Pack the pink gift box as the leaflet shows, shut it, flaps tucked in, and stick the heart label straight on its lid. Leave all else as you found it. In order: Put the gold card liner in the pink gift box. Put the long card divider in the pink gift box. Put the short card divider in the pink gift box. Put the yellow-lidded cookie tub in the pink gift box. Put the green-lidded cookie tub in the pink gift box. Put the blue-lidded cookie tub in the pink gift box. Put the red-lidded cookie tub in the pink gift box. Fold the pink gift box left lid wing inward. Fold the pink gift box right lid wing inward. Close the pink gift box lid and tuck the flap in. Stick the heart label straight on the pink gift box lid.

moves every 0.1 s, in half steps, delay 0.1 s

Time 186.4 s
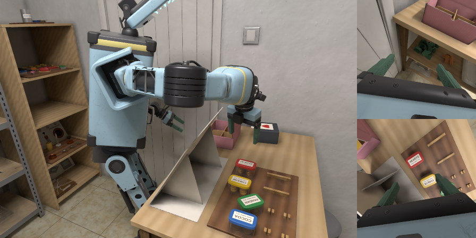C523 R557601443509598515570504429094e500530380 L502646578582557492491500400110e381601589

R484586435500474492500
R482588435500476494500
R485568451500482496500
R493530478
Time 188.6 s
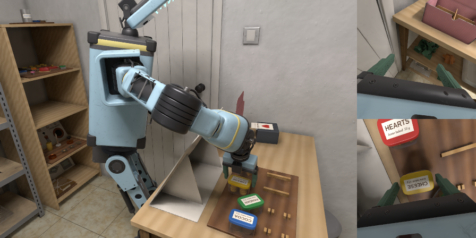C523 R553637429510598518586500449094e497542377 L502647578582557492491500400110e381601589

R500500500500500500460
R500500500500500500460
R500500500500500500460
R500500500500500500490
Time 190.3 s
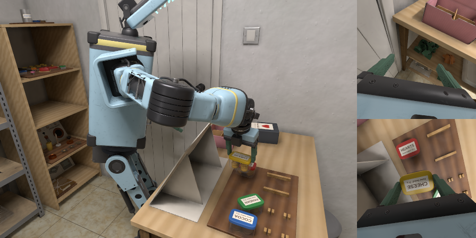C523 R554611436512598516579500439081e493537375 L502647578582557492491500400110e381601589

R509412563500532502500e539462526
R509412563500532504500e542462532
R511410563500534502500e544458538
R507418564500534502500e546458543
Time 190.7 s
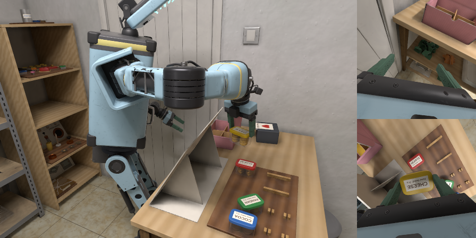C523 R556592450514598512561500421081e501529381 L502647578582557492491500400110e381601589

R504418568500532502500e545454549
R500420574500530502500e545448557
R494424580500528502500
R485438583500526504500
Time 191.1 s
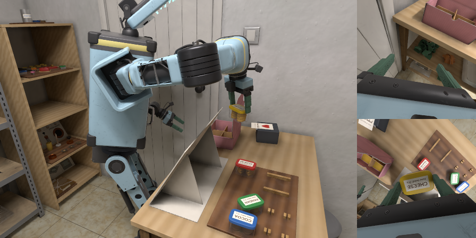C523 R557574465516599507541500409081e511519391 L502647578582557492491500400110e381601589

R479448589500524502500
R471460595500520500500
R463472598500514500500e532458580
R455490598500510502500e528464580
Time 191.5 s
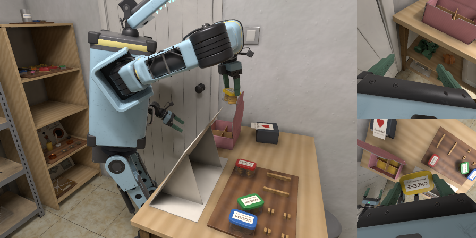C523 R552564485516599504525500403081e520510406 L502647578582557492491500400110e381601589

R453508596500508502500e527476584
R457526594502510500500e527488588
R467542590502514500500e527500590
R484560581500518498500e527514590
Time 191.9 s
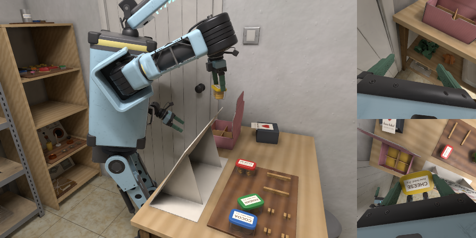C523 R542567506516599502517499401081e526504425 L502647578582557492491500400110e381601589

R502576570500524498500e525526586
R519588555502528498500e522536571
R532592540502530498500e519544559
R541596526500530498500e517552551
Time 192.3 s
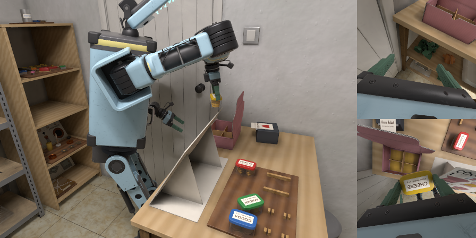C523 R544584520517599499498499400081e532509444 L502647578582557492491500400110e381601589

R547596519500530496500e516556545
R549598517500532496500e514560541
R549598515502532496500e510562541
R551596513500532496500e506566542
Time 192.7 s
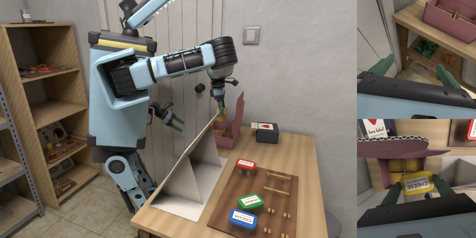C523 R553605524518598494474499403081e535521455 L502647578582557492491500400110e381601589

R547590513500528496500e502564540
R530556506500516498500e501540524
R512520501
hold
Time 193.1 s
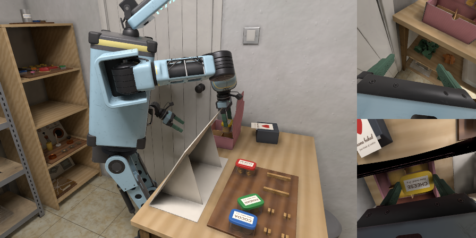C523 R561620527519598491459500409081e536533463 L502647578582557492491500400110e381601589

hold
hold
hold
R506520498
R510542497
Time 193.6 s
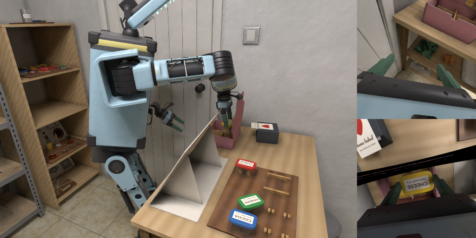C523 R561620527519598491459500409081e536533463 L502647578582557492491500400110e381601589

R506558498
R502558500
R500548500
R500534498
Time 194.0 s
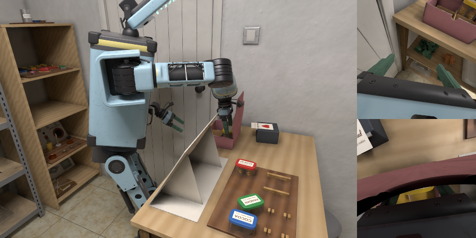C523 R562631526519598491459500409081e536541465 L502647578582557492491500400110e381601589

R500524498e498510506
R498516498e498504506
R500508500
hold
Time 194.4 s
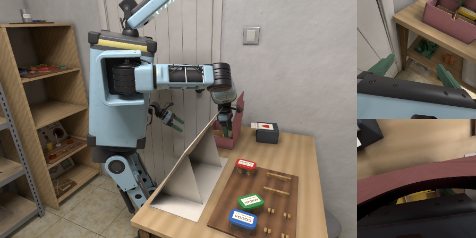C523 R562637526519598491459500409081e535544466 L502647578582557492491500400110e381601589

hold
hold
R500498500500500500510
R500498500500500500503
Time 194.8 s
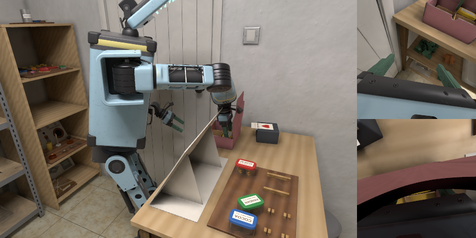C523 R562637526519598491459500409081e535545466 L502647578582557492491500400110e381601589

R500496500
R500488500
R498472500
R498444500
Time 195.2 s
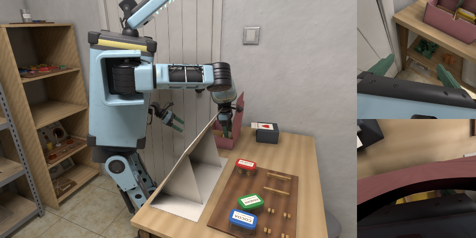C523 R562636526519598491459500409084e535544466 L502647578582557492491500400110e381601589

R494418498500498500500
R480404495500488502500e504430472
R464404490500478504500e500426464
R455404486500472504500e498432458
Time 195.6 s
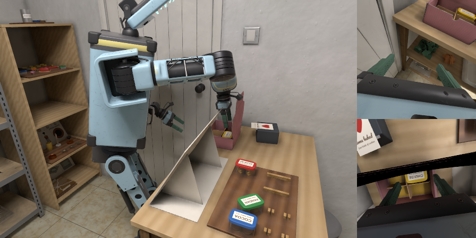C523 R559617525519598493465500406084e536533461 L502647578582557492491500400110e381601589

R451404483500470504500e494436456
R449408481500468504500e490440457
R451406479500468504500
R458410468500468504500
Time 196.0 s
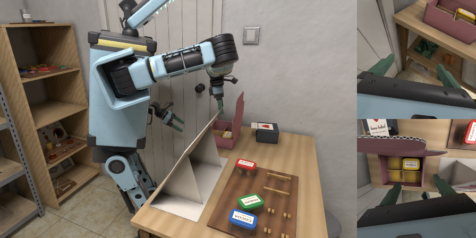C523 R549597521518598497487500401084e535518451 L502647578582557492491500400110e381601589

R467414450498470504482
R486430429498474504500
R505446414500480504500e475476405
R521468403500486502500
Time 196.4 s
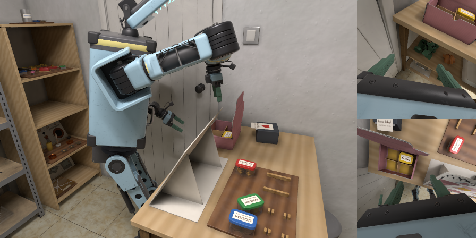C523 R543580509516599500508499400066e531509436 L502647578582557492491500400110e381601589

R533486402
R541502400498496502500
R543510400e470522418
R539520400e466524422
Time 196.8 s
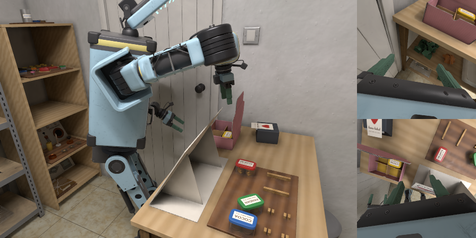C523 R551577488514599501514499401066e525510415 L502647578582557492491500400110e381601589

R534526400500498498500e462528424
R528534399e460532428
R521540401498496500500e458536432
R517542403498494500500e455536437
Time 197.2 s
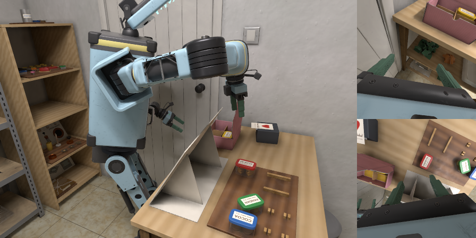C523 R557584466515599502515500401066e517516398 L502647578582557492491500400110e381601589

R511546404500496500500e451536441
R505554406500496500500e451538445
R503554406500494500500e449538449
R497560410498492500500e448534455
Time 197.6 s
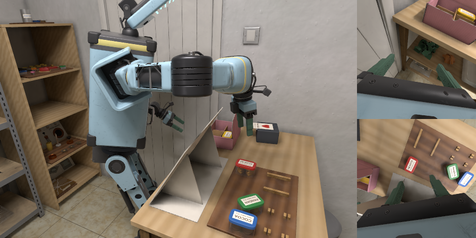C523 R559594445514599503520500402066e506524385 L502647578582557492491500400110e381601589

R495558412498492500500
R493560411500492500500
R493566411500494500500
R493562411500494500500
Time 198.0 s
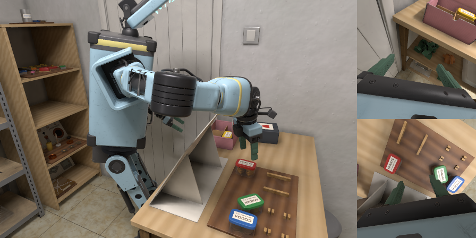C523 R558608426513599504526500403066e495532376 L502647578582557492491500400110e381601589

R493562411498492500500
R493562411498492500500
R492556419500494500500
R495534450500496500500
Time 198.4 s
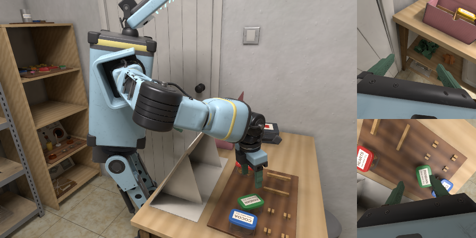C523 R556621407513599504531500405066e486538372 L502647578582557492491500400110e381601589

R497512482
hold
R500500502
hold
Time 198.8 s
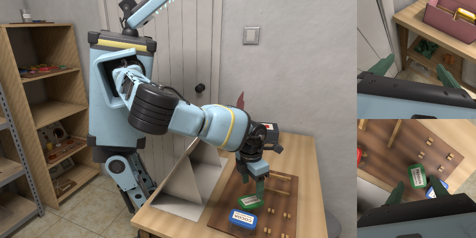C523 R556624403513599504532500405066e484539371 L502647578582557492491500400110e381601589

hold
R500522500
R500544500
R500550500
R502542500
